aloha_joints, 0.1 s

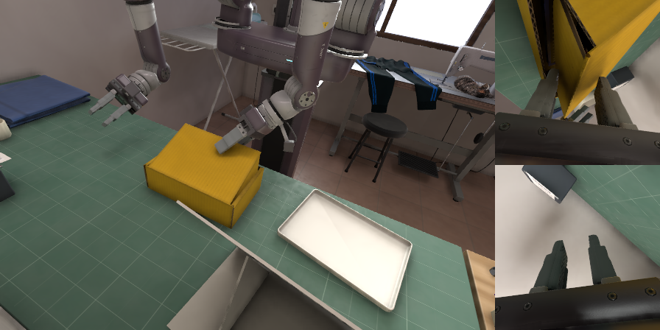R joints 25 50 49 90 -24 -81 -53, 518 -304 889, 96 -1 -30, -22 65 -73, 30. L joints -8 38 42 105 -42 -51 -53, 428 22 874, 44 -58 -69, 84 0 54, 48. Torso joints 761. Base. Camera 887 267 1233, -73 -29 -62, -45 89 12
[-0.138, 0.671, 0.734, 1.830, -0.726, -0.884, -0.922, 0.51, 0.436, 0.872, 0.847, 1.569, -0.414, -1.406, -0.928, 0.32, 0.761, 0.000, 0.000, 0.000]

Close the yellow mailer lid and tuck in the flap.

[-0.120, 0.714, 0.536, 1.866, -1.081, -0.667, -0.458, 0.78, 0.499, 0.967, 0.772, 1.413, -0.484, -1.307, -1.047, 0.32, 0.761, 0.000, 0.000, 0.000]
